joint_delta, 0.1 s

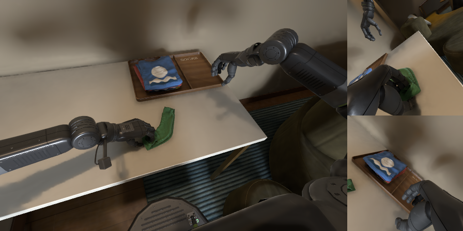R joints 51 74 -37 110 73 -60 21, 503 -318 954, 8 9 -99, 97 21 10, 43, tips 15 18 124, 21 76 125, 4 76 125, -13 76 122, -28 79 109. L joints 76 41 -97 113 74 -27 -8, 386 16 801, 5 -27 -96, -18 95 -27, 31, tips 15 -25 124, 21 -70 125, 4 -71 125, -12 -69 122, -27 -71 110. Torso joints 242. Base. Head -17 49. Camera 108 16 1326, 56 -22 -80, -30 -95 5

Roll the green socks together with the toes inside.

R499501500500500501501499t500500500i500499500m500500500r500500500l500499500 L492504500497512522479485t501488497i500507498m500504499r500504500l500505500 B500500500
